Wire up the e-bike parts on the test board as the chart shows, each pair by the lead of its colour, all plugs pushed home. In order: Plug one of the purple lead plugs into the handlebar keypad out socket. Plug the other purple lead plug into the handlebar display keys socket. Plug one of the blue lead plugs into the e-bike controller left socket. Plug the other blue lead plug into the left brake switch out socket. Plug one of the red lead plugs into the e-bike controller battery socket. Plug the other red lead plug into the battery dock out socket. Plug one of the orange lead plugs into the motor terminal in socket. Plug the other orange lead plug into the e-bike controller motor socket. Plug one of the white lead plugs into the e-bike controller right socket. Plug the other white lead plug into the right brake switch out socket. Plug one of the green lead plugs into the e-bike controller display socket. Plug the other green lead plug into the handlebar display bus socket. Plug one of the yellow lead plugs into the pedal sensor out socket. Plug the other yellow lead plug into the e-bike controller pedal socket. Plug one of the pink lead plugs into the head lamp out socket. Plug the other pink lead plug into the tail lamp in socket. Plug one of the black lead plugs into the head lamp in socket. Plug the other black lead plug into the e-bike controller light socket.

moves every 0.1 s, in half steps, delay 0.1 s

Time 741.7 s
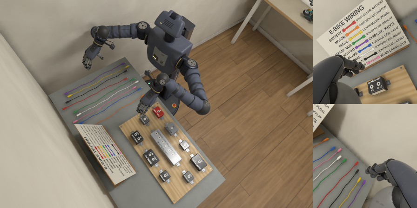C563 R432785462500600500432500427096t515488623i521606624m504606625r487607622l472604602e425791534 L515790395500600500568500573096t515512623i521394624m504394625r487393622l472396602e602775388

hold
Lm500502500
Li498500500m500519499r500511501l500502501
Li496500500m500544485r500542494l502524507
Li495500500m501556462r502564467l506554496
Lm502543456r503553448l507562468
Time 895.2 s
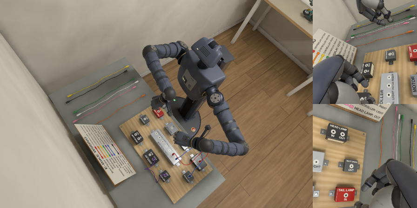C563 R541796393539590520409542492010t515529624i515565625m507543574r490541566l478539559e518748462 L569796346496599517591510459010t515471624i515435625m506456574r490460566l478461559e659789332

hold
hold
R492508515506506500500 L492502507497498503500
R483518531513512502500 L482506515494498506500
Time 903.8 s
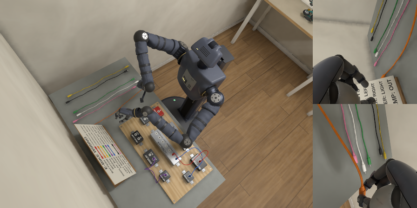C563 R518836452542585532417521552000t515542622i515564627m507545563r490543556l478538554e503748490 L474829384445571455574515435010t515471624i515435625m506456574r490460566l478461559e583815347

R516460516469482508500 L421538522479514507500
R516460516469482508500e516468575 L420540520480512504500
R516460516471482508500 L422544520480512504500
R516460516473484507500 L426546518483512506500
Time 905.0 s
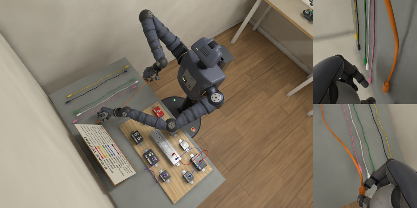C563 R525818457525597498404525515000t515542622i515564627m507545563r490543556l478538554e510739525 L440850391434556449562501422010t515471624i515435625m506456574r490460566l478461559e561815372

hold
hold
R500500500 L502500499
hold
hold
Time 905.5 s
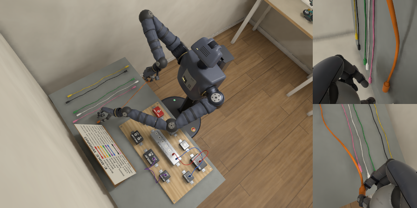C563 R525818457525597498404525515000t515542622i515564627m507545563r490543556l478538554e510739525 L441850391434556449562502422010t515471624i515435625m506456574r490460566l478461559e561815372

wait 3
L496514499501502502500
L489528499
L489538499502502499500
L494538500502504499500
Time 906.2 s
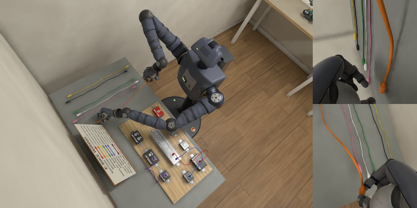C563 R525818457525597498404525515000t515542622i515564627m507545563r490543556l478538554e510739525 L439853391434555450562502421010t515471624i515435625m506456574r490460566l478461559e561816374

L497534499
L500522500
L500510500
hold
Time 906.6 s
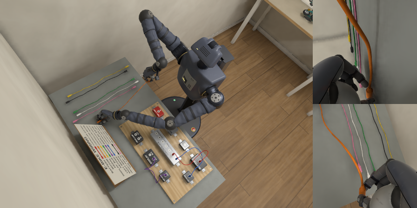C563 R525818457525597498404525515000t515542622i515564627m507545563r490543556l478538554e510739525 L438860391433556451560503420010t515471624i515435625m506456574r490460566l478461559e560818377

hold
hold
Lt501496500i500505500
L499504498
Lt501495500i500505500
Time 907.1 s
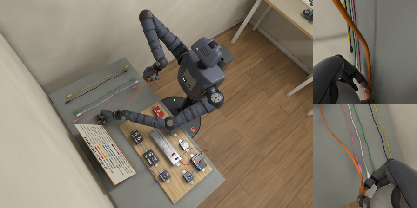C563 R525818457525597498404525515000t515542622i515564627m507545563r490543556l478538554e510739525 L438860391433556451560503420010t514471624i515436625m506456574r490460566l478461559e560818377

Lt501495500i501506500
Li501507500
Lt501496500i501507499
L501504497t501497499
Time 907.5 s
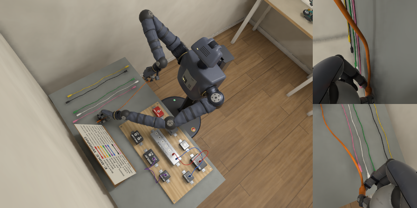C563 R525818457525597498404525515000t515542622i515564627m507545563r490543556l478538554e510739525 L438860391433556451560503420002t514466625i515440627m506456574r490460566l478461559e560818377

Lt502486495i503516494m500500498r500500498l501500499
Lt503477490i505525488m500500497r500500497l501500497
Lt504473488i506529485
Lm500500497r500500497
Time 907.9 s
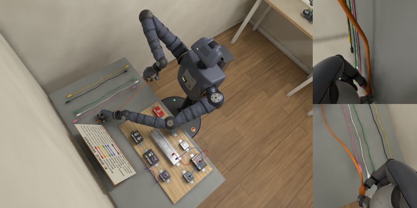C563 R525818457525597498404525515000t515542622i515564627m507545563r490543556l478538554e510739525 L438860391433556451560503420000t515464624i516442626m506456572r490460564l479461558e560818377

Li506529486m500500497r500500497l501499498
Lm500500497l501499498
Lm500500497r500500497l501499498
Lm500500497l500500498
Lm500500497r500499497l500500498
hold
L501506497m500500497r500499498l500499498
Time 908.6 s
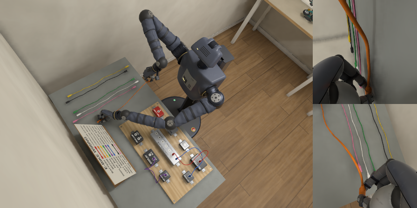C563 R525818457525597498404525515000t515542622i515564627m507545563r490543556l478538554e510739525 L438860391433556451560503420000t515463624i516442626m506456567r490460559l479460554e560818377

hold
hold
Li505525489m500499498r500499499l501502502
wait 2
Ll501501501
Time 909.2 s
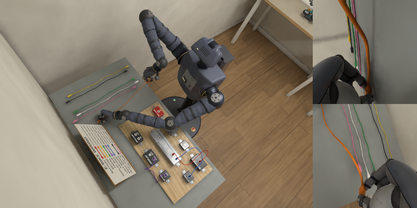C563 R525818457525597498404525515000t515542622i515564627m507545563r490543556l478538554e510739525 L438860391433556451560503420000t515463624i516442626m507455563r490458557l479461553e560818377

L499506498l501501501
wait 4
R493508498508502497500 L499498498
R488518496516506497500 L499490498
R485528492524510496500 L499478498
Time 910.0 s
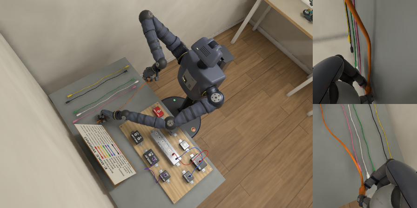C563 R524819457526597501405525517000t515542622i515564627m507545563r490543556l478538554e510739524 L439860391433556451560503420000t515463623i516442626m507455562r490458557l479462554e560818377

R484534491530512496500 L499468498
R484538491534512495500 L500464500
R482538491534512495500 L501466502
R483540493534512495500 L501468502
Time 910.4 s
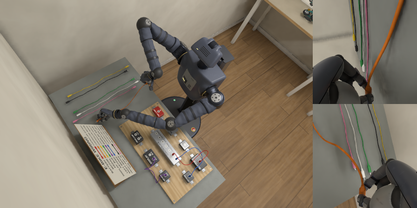C563 R521827456530593520408523531000t515542622i515564627m507545563r490543556l478538554e507740509 L438854391433556451560503420000t515463623i516442626m507455562r490458557l479462554e560815375

R483540493534512495500 L500466500
R485540492534512495500 L500466500
R485540494534514495500 L500468500
R485542494535514497500e499538427 L500468500
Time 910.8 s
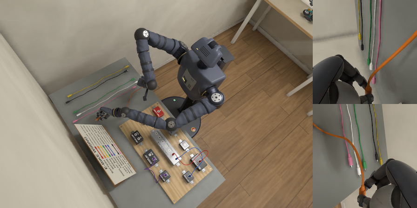C563 R518834455536585537412519543000t515542622i515564627m507545563r490543556l478538554e504746493 L438848391433556451560503420000t515463623i516442626m507455562r490458557l479462554e560812372

R485542494532512496500e501544428 L500468500e497478491
R487542494532512496500 L500466500
R488542496534512495500 L500466500
R488546496534512495500 L500466500
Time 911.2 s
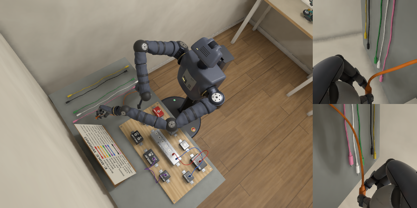C563 R515843455545570555418508556000t515542622i515564627m507545563r490543556l478538554e504755478 L438840391433556451560503420000t515463623i516442626m507455562r490458557l479462554e560808371

R488548496532512496500 L500464500
R491550497522508497500 L500462500
R495550497510504499500 L501460502
R497542499 L501464502
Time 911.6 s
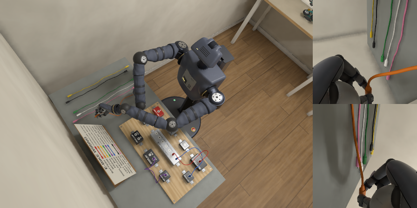C563 R513853454551557564422499563000t515542622i515564627m507545563r490543556l478538554e504770466 L438832391433556451560503420000t515463623i516442626m507455562r490458557l479462554e559805369

R498534501501500502500 L501472502
R498524501 L500480500
R500516500 L500486500
hold
